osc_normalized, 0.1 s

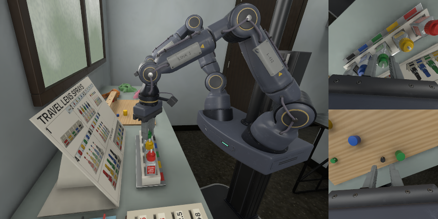R 364 -440 87, 0 -1 -100, -55 -84 1, 27. L 513 9 102, -1 0 -100, 80 60 -1, 26. Base. Camera 678 508 410, -38 -85 -37, -92 39 6

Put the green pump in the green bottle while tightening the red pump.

[0.000, 0.000, 0.000, 0.000, 0.000, 0.000, 0.51, 0.000, 0.000, 0.000, -0.007, -0.010, -0.349, 0.71, 0.000, 0.000, 0.000]
